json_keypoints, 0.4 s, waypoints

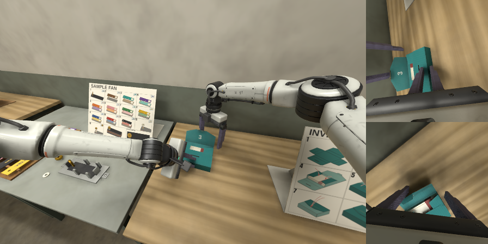R 570 -258 54, -8 -1 -100, -94 -33 8, 120. L 466 -131 39, 29 -57 -77, -70 42 -58, 21. Base. Camera 154 -19 502, 78 -18 -59, -22 -97 0
{"right": {"points": [579.5, -256.3, 173.6, 635.3, -234.6, 48.3, 504.2, -281.3, 59.6]}, "left": {"points": [430.6, -62.4, 131.0, 451.5, -122.6, 27.4, 479.8, -139.7, 50.9]}, "base": [0.0, 0.0, 0.000]}

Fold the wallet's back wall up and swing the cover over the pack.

{"right": {"points": [553.8, -242.4, 139.9, 617.2, -224.1, 17.8, 485.9, -271.3, 22.3]}, "left": {"points": [433.0, -62.8, 126.9, 453.7, -122.2, 22.8, 482.0, -139.0, 45.8]}, "base": [0.0, -0.1, 0.000]}
